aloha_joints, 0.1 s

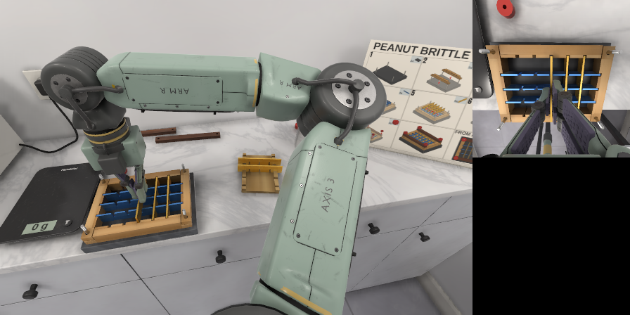R joints 22 113 -72 118 -61 94 82, 503 264 76, 0 -2 -100, 33 -94 2, 2. Torso joints 614. Base. Head 9 43. Camera 238 12 449, 73 11 -68, 15 -99 0
[0.378, 1.975, -1.263, 2.067, -1.070, 1.644, 1.430, 0.02, 0.614, 0.000, 0.000, 0.000, 0.149, 0.746]

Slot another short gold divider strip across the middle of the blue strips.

[0.379, 1.966, -1.279, 2.081, -1.084, 1.629, 1.435, 0.00, 0.614, 0.000, 0.000, 0.000, 0.149, 0.746]
